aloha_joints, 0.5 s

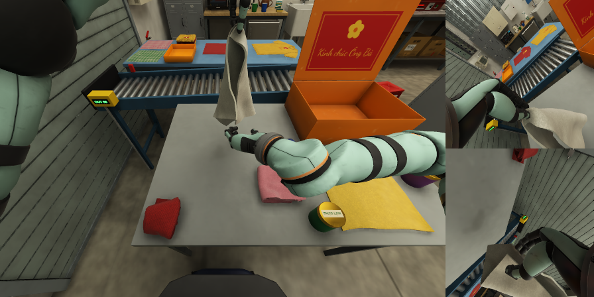R joints 87 60 -66 141 46 -84 23, 507 -59 190, 92 -16 -36, 12 99 -12, 34, tips 12 16 104, 18 63 105, 3 63 105. L joints 136 24 -74 49 114 -115 99, 625 -37 398, 6 1 -100, -98 -17 -6, 0, tips 11 -29 105, 18 -41 105, 3 -43 106. Torso joints 150. Base. Head 0 36. Camera 212 -1 475, 64 0 -77, 0 -100 0
[2.371, 0.421, -1.285, 0.850, 1.994, -1.999, 1.732, 0.00, 0.011, -0.029, 0.105, 0.018, -0.041, 0.105, 0.003, -0.043, 0.106, 1.513, 1.046, -1.153, 2.457, 0.798, -1.472, 0.403, 0.42, 0.012, 0.016, 0.104, 0.018, 0.063, 0.105, 0.003, 0.063, 0.105, 0.150, 0.000, 0.000, 0.000, 0.001, 0.621]

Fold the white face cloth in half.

[2.373, 0.421, -1.284, 0.850, 1.995, -2.001, 1.733, 0.00, 0.019, -0.073, 0.079, 0.014, -0.014, 0.088, 0.005, -0.027, 0.096, 1.434, 0.909, -1.216, 2.389, 0.546, -1.611, 0.505, 0.42, 0.012, 0.016, 0.104, 0.018, 0.063, 0.105, 0.003, 0.063, 0.105, 0.150, 0.000, 0.000, 0.000, 0.001, 0.621]
